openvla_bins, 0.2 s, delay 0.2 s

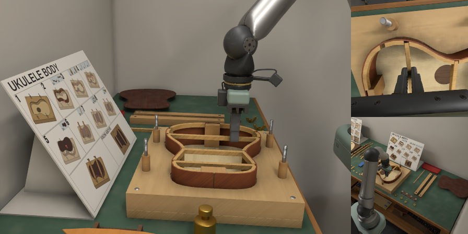R 144 46 876, -2 96 30, -9 29 -95, 7. Base. Camera 398, 1 -95 -31

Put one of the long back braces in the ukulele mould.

128 128 128 128 128 128 51 128 128 128
